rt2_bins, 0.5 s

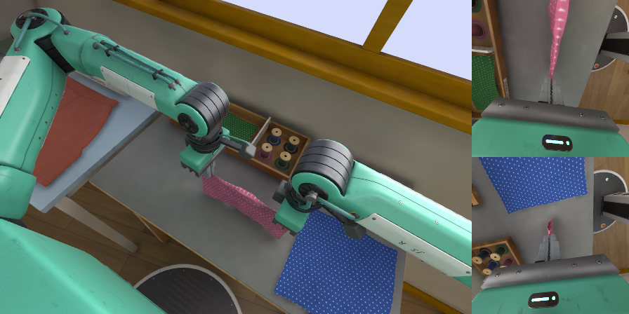R 411 -123 136, 1 1 -100, -100 5 -1, 2. L 418 90 136, 0 0 -100, -100 6 0, 2. Base. Camera 203 -83 609, 51 24 -83, 50 -86 6

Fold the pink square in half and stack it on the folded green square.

0 162 157 174 127 108 129 255 162 156 173 128 109 129 244 128 128 128
